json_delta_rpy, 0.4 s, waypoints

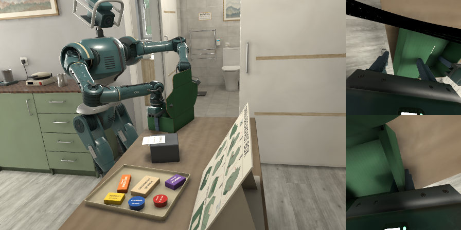R 450 -118 16, -1 0 -100, 0 -100 0, 9. L 467 99 79, -1 -26 -96, 1 -96 26, 75. Base. Camera 1205 -1227 522, -49 81 -31, 87 50 -6

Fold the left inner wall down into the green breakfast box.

{"right": {"position": {"x": 0.0, "y": 0.0, "z": -1.0}, "rotation": {"roll": -0.1, "pitch": 0.0, "yaw": 0.1}, "grip": 0.05}, "left": {"position": {"x": -0.2, "y": -0.8, "z": -2.2}, "rotation": {"roll": 0.5, "pitch": -0.2, "yaw": 0.0}}, "base": {"forward": -0.1, "left": -0.2, "turn_left": 0.0}}
